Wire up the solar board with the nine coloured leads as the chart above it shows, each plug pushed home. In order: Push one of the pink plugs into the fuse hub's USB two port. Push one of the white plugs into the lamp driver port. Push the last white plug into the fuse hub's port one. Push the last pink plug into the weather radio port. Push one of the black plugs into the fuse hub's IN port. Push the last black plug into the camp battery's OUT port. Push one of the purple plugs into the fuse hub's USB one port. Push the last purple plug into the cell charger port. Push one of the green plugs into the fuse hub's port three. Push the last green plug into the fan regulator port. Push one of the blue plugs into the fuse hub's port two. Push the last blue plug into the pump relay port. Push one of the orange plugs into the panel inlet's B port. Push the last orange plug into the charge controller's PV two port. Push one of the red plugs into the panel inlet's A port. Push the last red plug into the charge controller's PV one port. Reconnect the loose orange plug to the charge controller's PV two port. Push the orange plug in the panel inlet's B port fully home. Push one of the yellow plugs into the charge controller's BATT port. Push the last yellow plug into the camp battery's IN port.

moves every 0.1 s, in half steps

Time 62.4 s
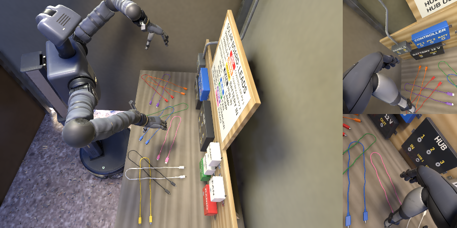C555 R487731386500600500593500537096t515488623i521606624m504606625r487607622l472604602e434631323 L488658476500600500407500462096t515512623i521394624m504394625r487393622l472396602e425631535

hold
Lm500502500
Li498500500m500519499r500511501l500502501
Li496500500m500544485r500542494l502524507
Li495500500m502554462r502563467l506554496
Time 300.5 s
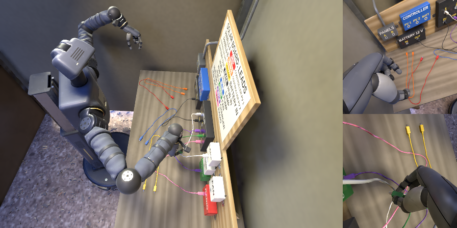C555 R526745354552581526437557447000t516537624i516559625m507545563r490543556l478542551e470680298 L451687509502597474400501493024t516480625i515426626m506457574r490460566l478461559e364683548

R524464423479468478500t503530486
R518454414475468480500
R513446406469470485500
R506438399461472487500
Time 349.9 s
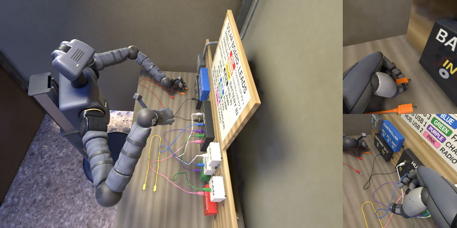C555 R498686372486597522583500556024t515520625i515574625m507543574r490540566l479539560e453682287 L542773503564575487480500402001t517466625i516442626m507457574r490460566l479461559e443708523

Lt503467484i506532482
Lm500500497r500500497l501499497
Lm500500497r500500497
L497504499m500500497r500500497l501499498
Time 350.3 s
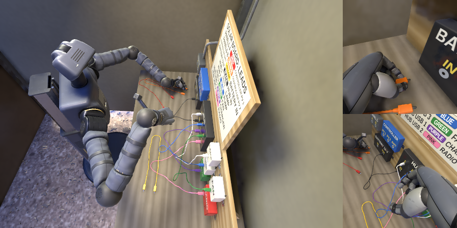C555 R498686372486597522583500556024t515520625i515574625m507543574r490540566l479539560e453682287 L542773503564575487480500402000t517464624i516442626m507457570r490460562l479460555e443708522

L493480500498496501500m500500497r500500497l500500498
L488446503498494501500
L479406509500488500500i507532483m500500497r500499497l500500498
L470380512501484502500t502471487i506529486m500500497l500499498
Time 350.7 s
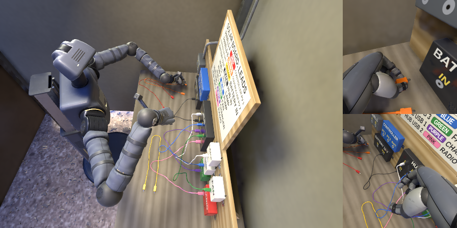C555 R498686372485597522583500556024t515520625i515574625m507543574r490540566l479539560e453682287 L539760505565576491487499401000t517464624i516442626m507456566r490459558l479460553e441702525

L469370518501482502500t501474489i505527488m500500497r500499498l500499498
L474368522501480502500t502471487i506529485m500499497r499499498
L482370524499478503500t503469485i507533483l500499499
L496380524499478503500r499499499
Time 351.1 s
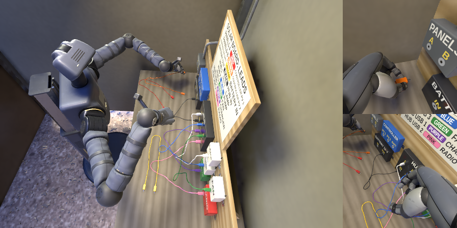C555 R498686372486597522583500556024t515520625i515574625m507543574r490540566l479539560e453682287 L534732510564576500502499400001t516464624i516442626m507455563r490458556l478458551e438689529

L536426515499486503500r500499499
L570474505501492502500
L578504499
L564510499
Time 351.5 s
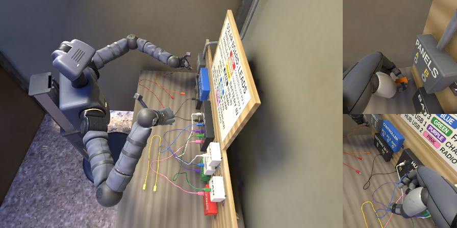C555 R499686372486597522583500556024t515520625i515574625m507543574r490540566l479539560e453682287 L547727511563578504507499400000t516464624i516442626m507455563r490457556l478458551e446685521

L533508500
hold
Lt503472487i506530485r500499500
L500500500t502480492i504522490m500499499r500499499
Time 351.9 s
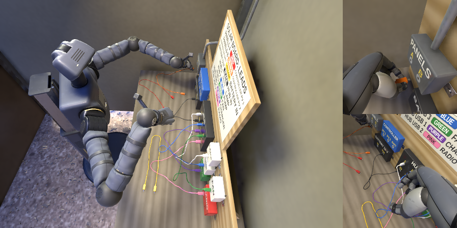C555 R498686372486597522583500556024t515520625i515574625m507543574r490540566l479539560e453682287 L549727511563577504507499400001t516464624i516442626m507455563r490457556l478458551e448686518

Lt501486495i503517494l500500499
hold
Lt502485495
Lr500500501l500500501
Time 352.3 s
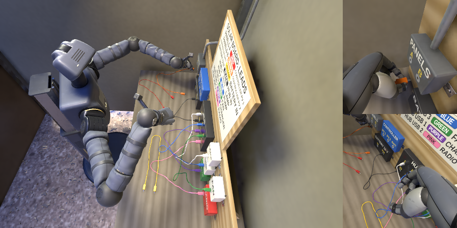C555 R498686372486597522583500556024t515520625i515574625m507543574r490540566l479539560e453682287 L549727511563577504507500400002t516465624i516442626m507454562r490457555l478458550e448686518

hold
hold
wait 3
L500498500
L511492498t503483494i503517493m500501501
